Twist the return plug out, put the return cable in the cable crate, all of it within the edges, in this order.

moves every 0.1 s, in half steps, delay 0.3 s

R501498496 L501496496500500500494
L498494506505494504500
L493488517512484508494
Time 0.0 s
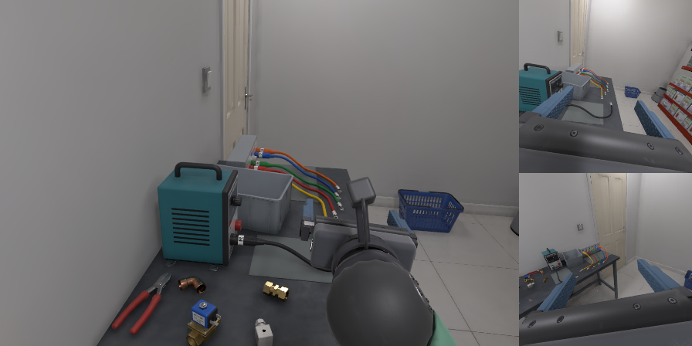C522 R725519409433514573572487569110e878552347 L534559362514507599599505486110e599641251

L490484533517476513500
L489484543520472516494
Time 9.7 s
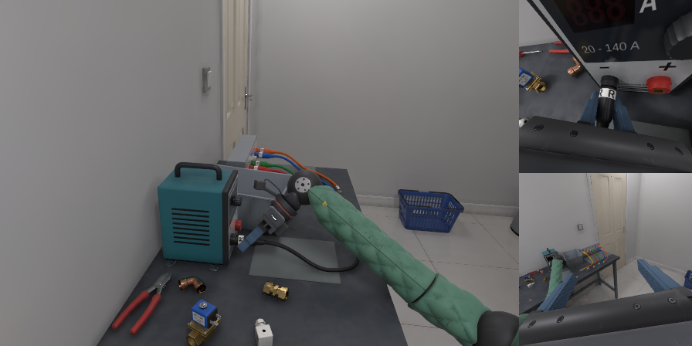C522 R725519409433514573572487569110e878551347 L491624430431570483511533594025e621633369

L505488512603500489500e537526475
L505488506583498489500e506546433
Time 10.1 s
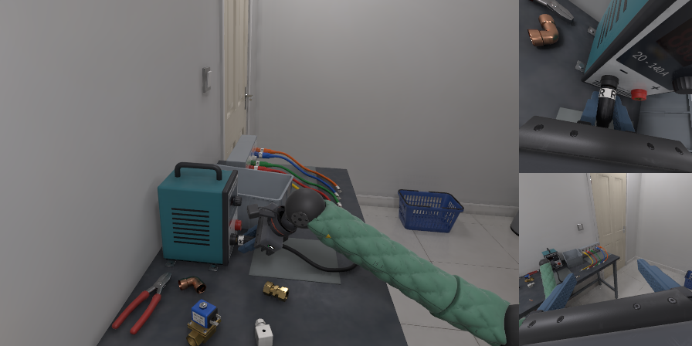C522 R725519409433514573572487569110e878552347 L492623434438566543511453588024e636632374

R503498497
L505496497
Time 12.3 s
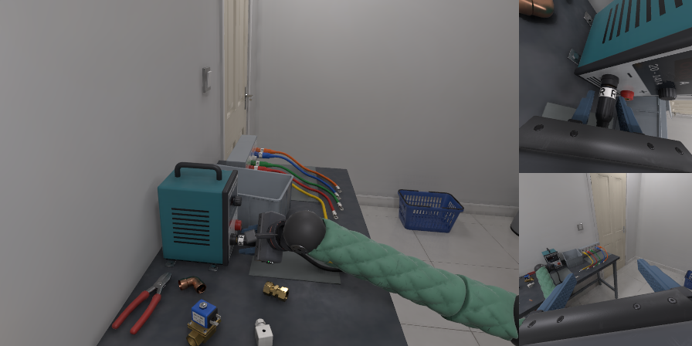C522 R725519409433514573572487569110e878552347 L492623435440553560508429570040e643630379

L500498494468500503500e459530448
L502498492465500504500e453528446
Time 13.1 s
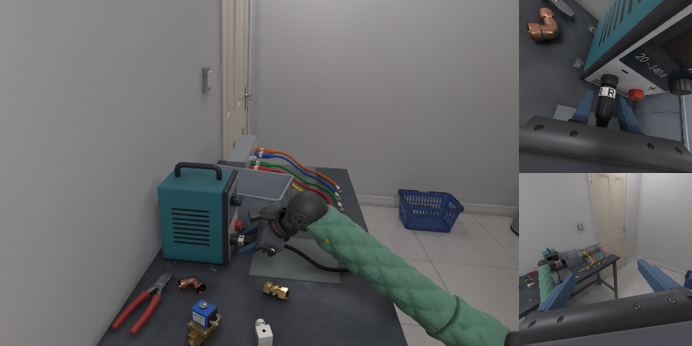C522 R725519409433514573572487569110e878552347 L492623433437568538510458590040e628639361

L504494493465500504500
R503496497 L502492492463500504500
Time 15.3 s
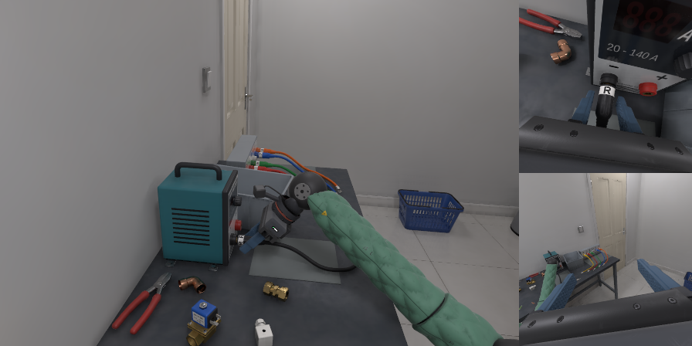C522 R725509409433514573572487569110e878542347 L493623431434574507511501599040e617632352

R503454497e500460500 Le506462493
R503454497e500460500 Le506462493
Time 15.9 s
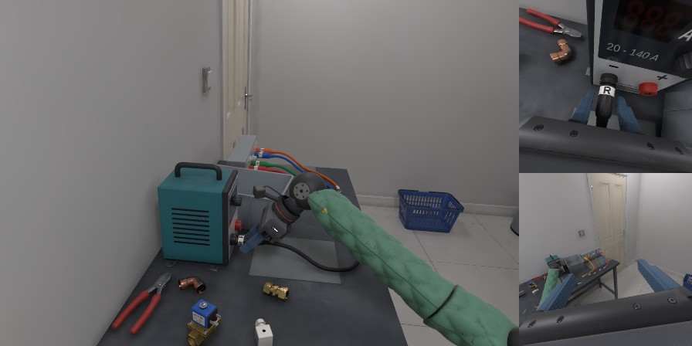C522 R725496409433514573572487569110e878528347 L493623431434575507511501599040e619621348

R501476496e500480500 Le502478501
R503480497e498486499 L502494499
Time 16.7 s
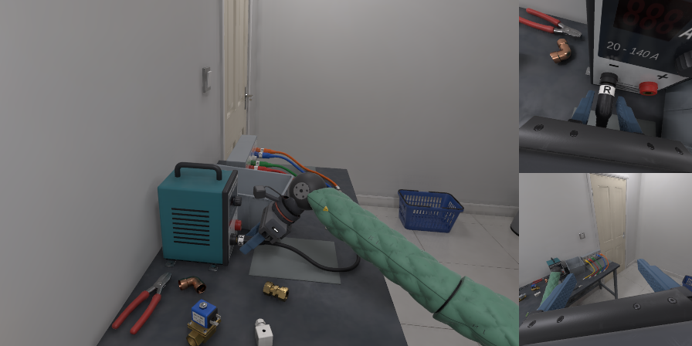C522 R725487409433514573572487569110e878519347 L493623432434575507511501599040e621613346

L497490495500500500460
hold
hold
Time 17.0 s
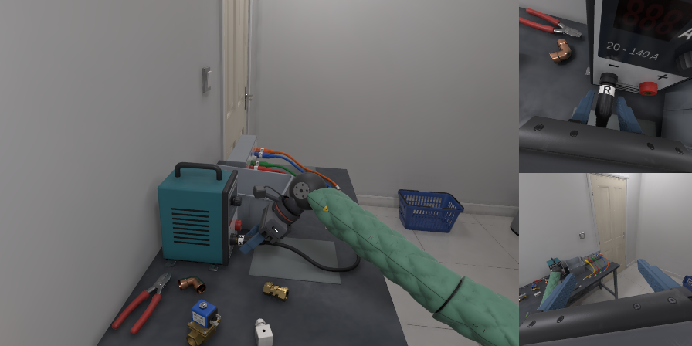C522 R725486409433514573572487569110e878519347 L493623432434575507511501599040e621613346

hold
hold
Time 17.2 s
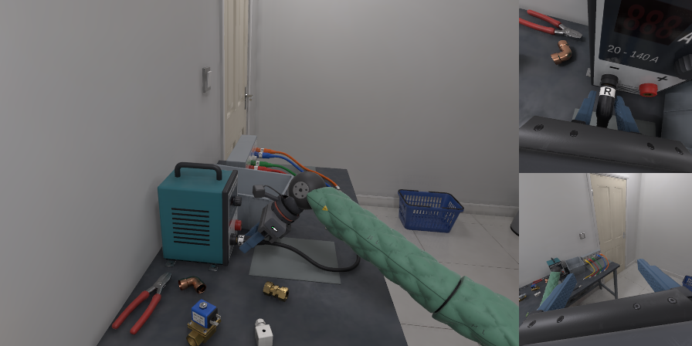C522 R725486409433514573572487569110e878519347 L493623431434575507511501599025e620613346

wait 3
L501494496
hold
hold
L503494497515500500500
L504494499530500497500
L504494501547500495500
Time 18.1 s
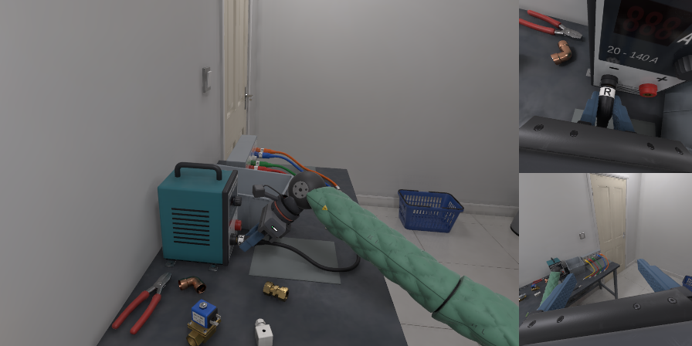C522 R725486409433514573572487569110e878519347 L493623431434575507511501599024e620613346

L504494501556500494500e539512495
L506492502561498493500
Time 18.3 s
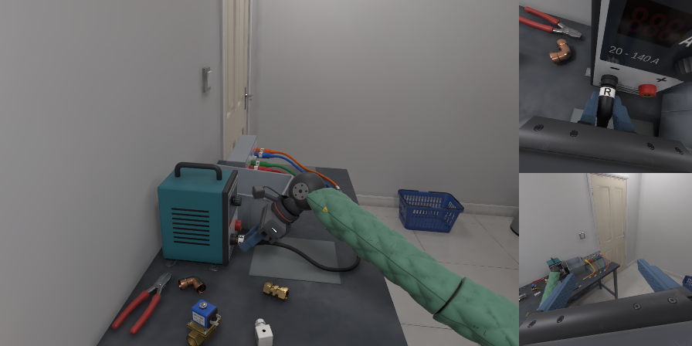C522 R725486410433514573572487569110e878519347 L493623431434574512511495599024e621613346

L508492502561498493500
L510492501552500495500e533512487
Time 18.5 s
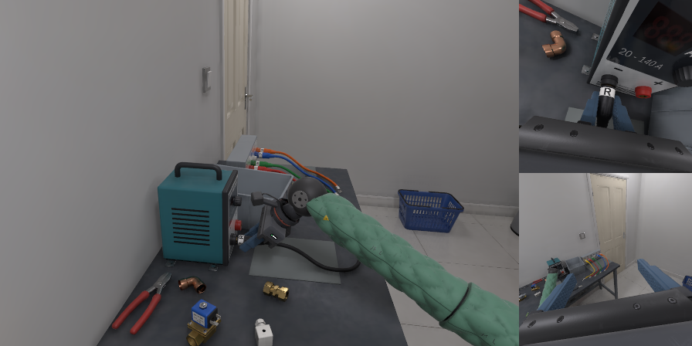C522 R725486409433514573572487569110e878519347 L493622432436572525511477597024e623614344

L511492499541498496500
L511492497524498497500
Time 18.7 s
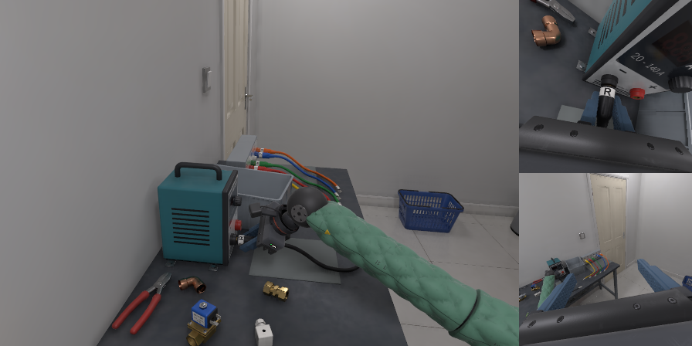C522 R725486409433514573572487569110e878519347 L493622433437567540510456589024e628616343

L512494495509500498500
hold
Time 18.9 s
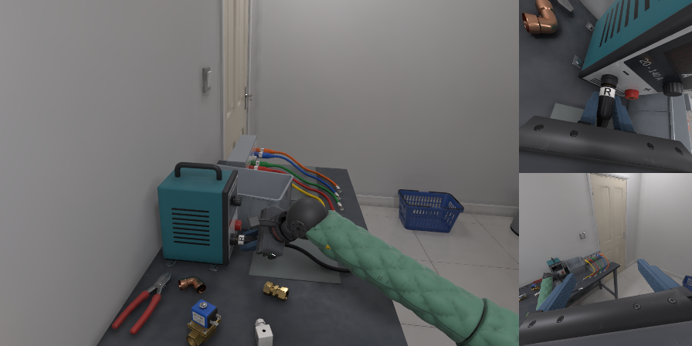C522 R724486409433514573572487569110e878519347 L493622433439560551509441580024e630617341

hold
hold
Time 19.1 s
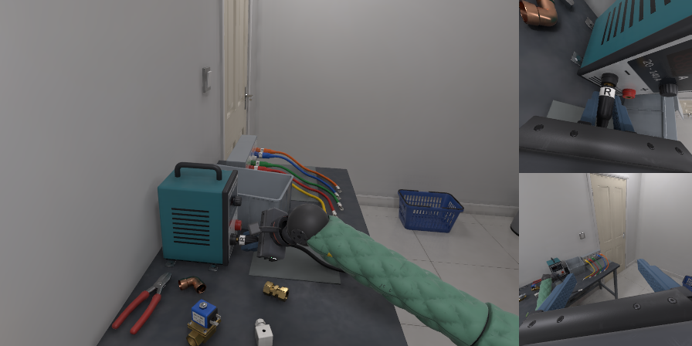C522 R725486409433514573572487569110e878519347 L494622433439557555508436576024e633618340

L501496498
hold
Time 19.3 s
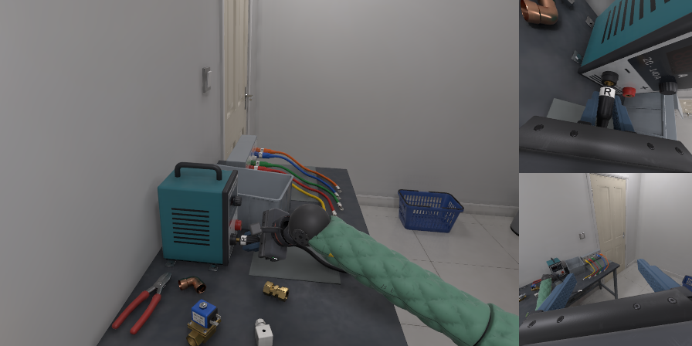C522 R725486409433514573572487569110e878519347 L495622433439557555509436576024e633618340

hold
L507496496496500501500
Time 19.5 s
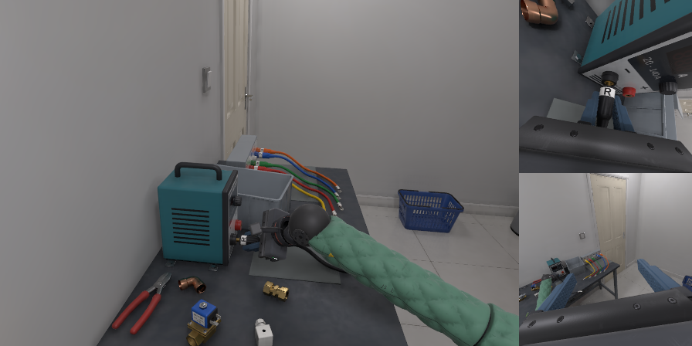C522 R725486409433514573572487569110e878519347 L494622433439557555509436576024e633618340

L516496494494500500500
L529494494496500501500
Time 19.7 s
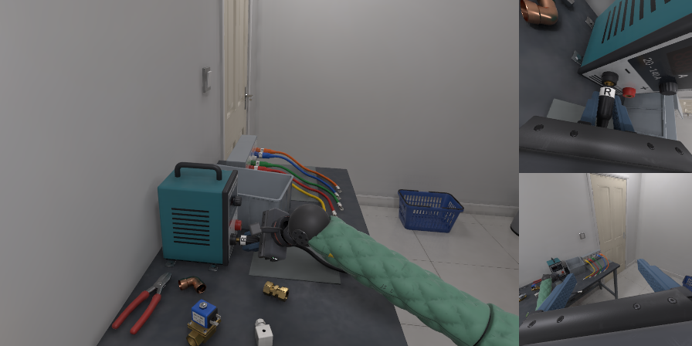C522 R724486409433514573572487569110e878519347 L494622433439557555509436576024e633618340

L538492493e534502506
L544482492498500501500e541502508
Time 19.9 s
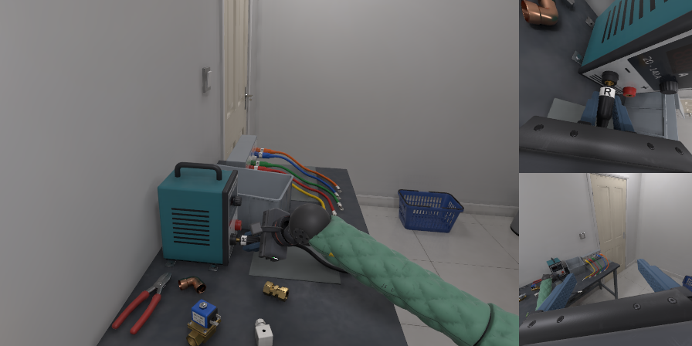C522 R725486409433514573572487569110e878519347 L495622433439558554509438578024e633618340

L542464492495498503500
L529438492491498503500
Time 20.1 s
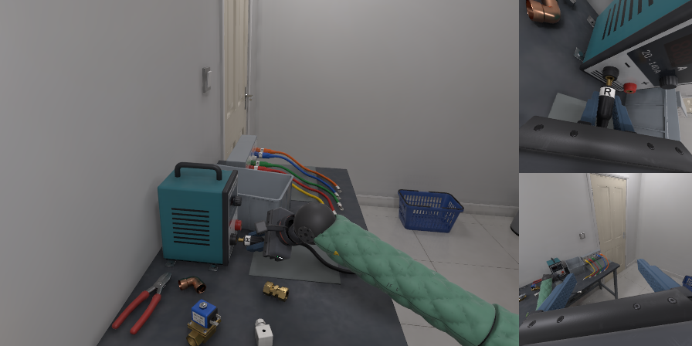C522 R725486409433514573572487569110e878519347 L498622433439559553509439578024e635619339

L516412494486498506500e500488534
L504392495483496507500e485482543
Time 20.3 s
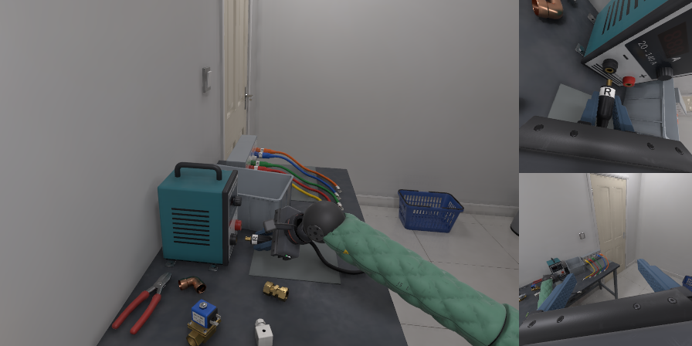C522 R725486409433514573572487569110e878519347 L501620432439559553509439579024e639619339

L500384494481496507500e477478548
L498378493481496507500e467476547
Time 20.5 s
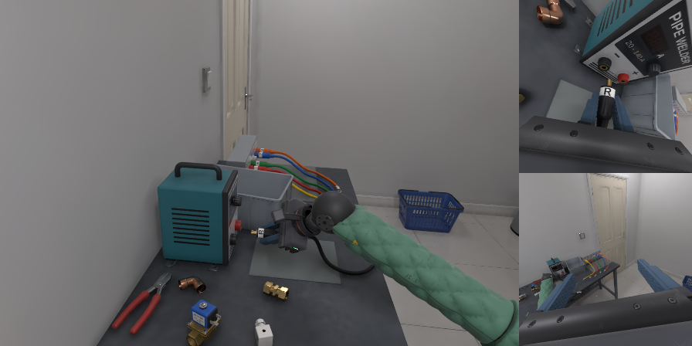C522 R725486409433514573572487569110e878519347 L505615432437560550509442581024e641619340

L500382494481496507500e465474546
L500378494481496509500e459472546
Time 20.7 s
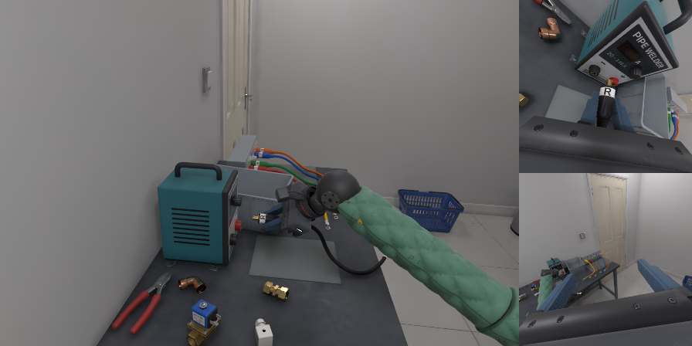C522 R725486409433514573572487569110e878519347 L505602431435561545510448585024e640618344

L498382491481496509500e455470545
L498380493479496506500e450466548
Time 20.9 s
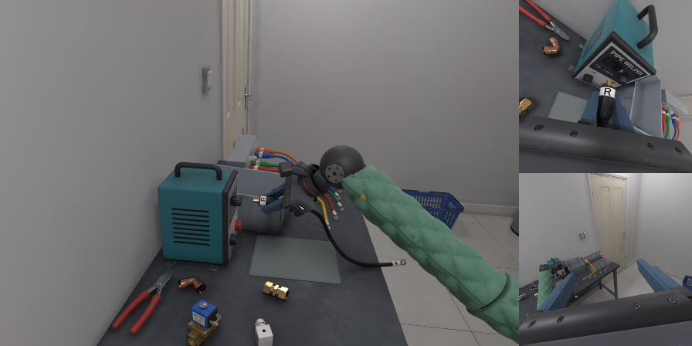C522 R725486409433514573572487569110e878519347 L505590431433562540510455588024e637615348

L500378494479496506500e446462547
L500380494481496507500e445460544
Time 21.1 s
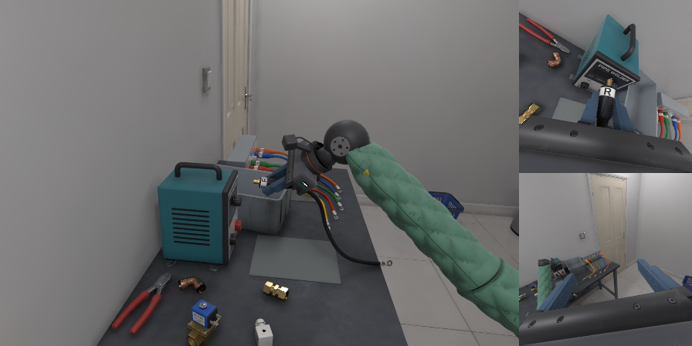C522 R725486409433514573572487569110e878519347 L505579430430563534510461592024e632613352

L500384494481496509500e444458542
L500382492481496509500e441454543
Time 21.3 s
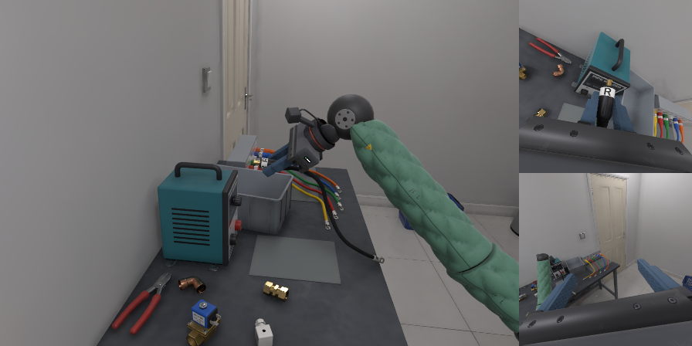C522 R725486409433514573572487569110e878519347 L505567430428563528510469594024e627610356

L498380493481496507500e439450544
L491380502481496507500e432442546
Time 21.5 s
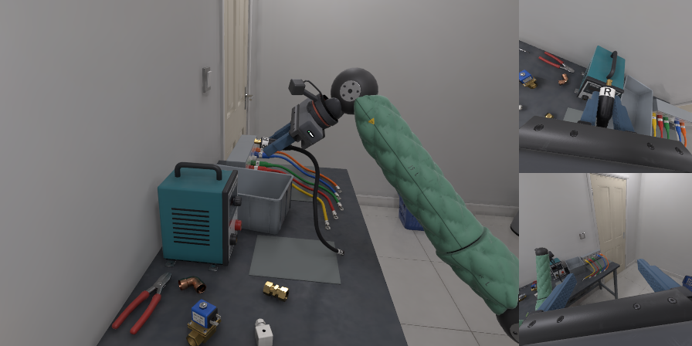C522 R725486409433514573572487569110e878519347 L505555429426563523509475596024e621606360

L482382511481494507500e427432547
L469400528484492506500e431426548
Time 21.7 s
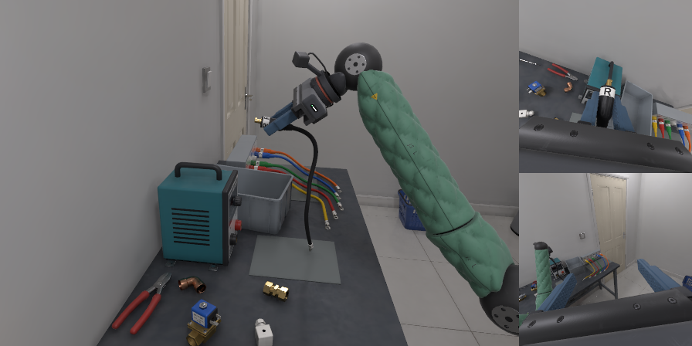C522 R725486409433514573572487569110e878519347 L504544429423562518508483598024e615602364

L453412544486492506500e435420551
L440440561491492503500
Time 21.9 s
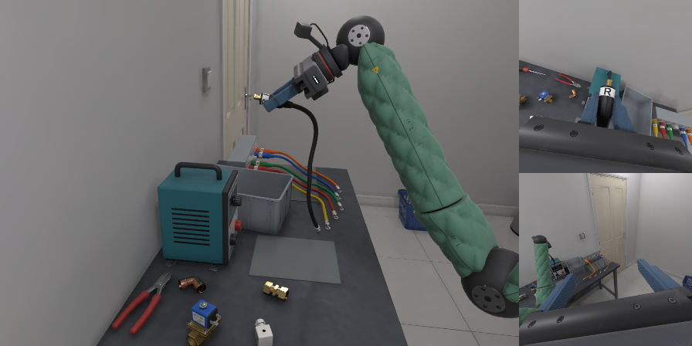C522 R725486409433514573572487569110e878519347 L503532430421561512507490599024e608596369

L431462571495490503500
L426480578498490501500
